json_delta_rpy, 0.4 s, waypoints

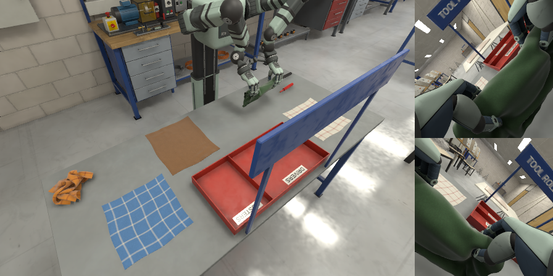R 431 -58 136, 18 11 -98, 98 -10 17, 10, tips 10 23 105, 18 49 106, 3 44 106, -10 38 102. L 428 95 130, 16 -10 -98, -98 10 -17, 22, tips 14 -9 105, 17 -48 105, 3 -40 106, -11 -40 103. Base. Camera 1059 -794 770, -57 39 -72, 58 82 -1

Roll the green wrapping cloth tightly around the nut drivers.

{"right": {"position": {"x": 3.9, "y": -8.0, "z": 15.2}, "rotation": {"roll": 0.0, "pitch": -2.3, "yaw": -2.7}, "grip": 0.00, "thumb": {"thumb_x": 3.0, "thumb_y": 15.0, "thumb_z": -4.0}, "index": {"index_x": -0.9, "index_y": -10.2, "index_z": -3.1}, "middle": {"middle_x": 1.0, "middle_y": -6.0, "middle_z": -3.0}, "ring": {"ring_x": 0.3, "ring_y": 0.3, "ring_z": -0.1}}, "left": {"position": {"x": 11.3, "y": -8.4, "z": 16.9}, "rotation": {"roll": 0.1, "pitch": -2.2, "yaw": -2.8}, "grip": 0.10, "thumb": {"thumb_x": 0.1, "thumb_y": -17.8, "thumb_z": -2.1}, "index": {"index_x": -0.2, "index_y": 6.3, "index_z": -2.0}, "middle": {"middle_x": 0.6, "middle_y": 5.7, "middle_z": -2.7}, "ring": {"ring_x": 0.4, "ring_y": 0.8, "ring_z": -0.7}}}
